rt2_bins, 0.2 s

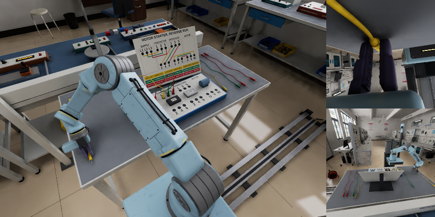R 439 266 817, -57 0 -82, 0 -100 0, 10. Base. Head -32 49. Camera 6 144 1481, 56 -34 -76, -52 -85 0

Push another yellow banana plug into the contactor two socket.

0 128 121 153 127 127 130 255 128 128 128 128 128
